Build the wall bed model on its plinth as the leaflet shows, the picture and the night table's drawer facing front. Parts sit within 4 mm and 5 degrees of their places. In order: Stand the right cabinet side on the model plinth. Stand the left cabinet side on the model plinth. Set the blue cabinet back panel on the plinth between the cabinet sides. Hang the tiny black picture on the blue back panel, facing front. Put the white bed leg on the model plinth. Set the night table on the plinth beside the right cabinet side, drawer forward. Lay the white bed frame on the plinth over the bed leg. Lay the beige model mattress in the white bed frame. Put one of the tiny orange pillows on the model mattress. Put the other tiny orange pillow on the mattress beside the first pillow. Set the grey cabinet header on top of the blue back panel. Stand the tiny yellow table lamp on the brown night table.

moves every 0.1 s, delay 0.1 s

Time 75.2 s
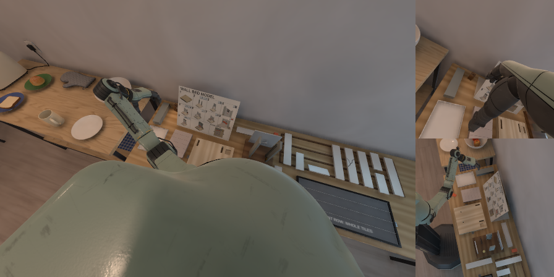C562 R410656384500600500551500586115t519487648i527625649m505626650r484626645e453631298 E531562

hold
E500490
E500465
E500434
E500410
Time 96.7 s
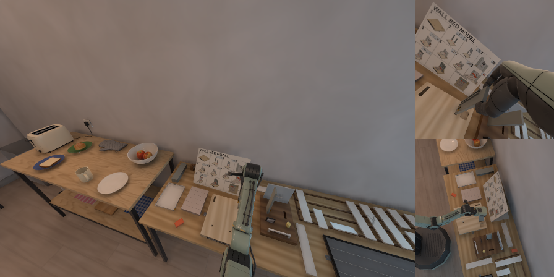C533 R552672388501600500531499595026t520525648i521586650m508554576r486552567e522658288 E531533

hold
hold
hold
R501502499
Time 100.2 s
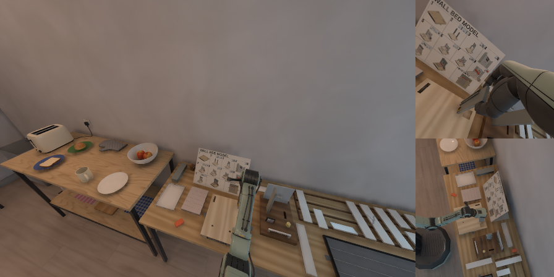C533 R552681388501600501531499595029t521523648i521588650m508554576r486552567e521661284 E531533

Rt499493500i499507500m500499503r500499503
Rt499492500i499509500m500499508r500497507
Rt499495500i499506500m500498509r500497508
Rm500499508r500498508
Rm500500506r500500505
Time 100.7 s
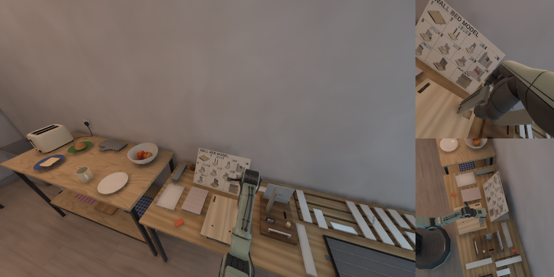C533 R552681388501600501531499595039t520516648i520596650m508552583r486549573e521661284 E531533

R500497500r500500504
R500487500
R502478500t500499500m500500501
R509477499
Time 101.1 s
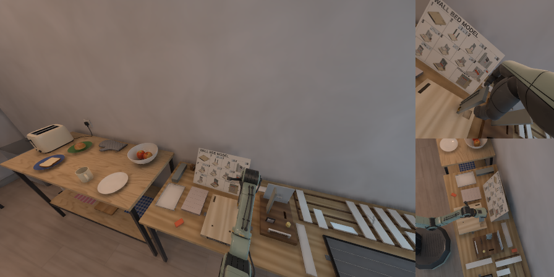C533 R552679388501600501531499595039t519516648i520597650m508552589r486548579e521660285 E531533

R519481498
R531488496
R541493495499500501500
R546497494
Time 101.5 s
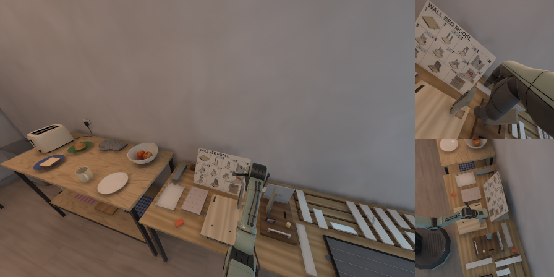C533 R560670387501600501531499595040t519515648i520597650m508552589r486548580e526657288 E531533

R547497493500499500500
R546498491500499500500
R545499491
R541501491500500500500
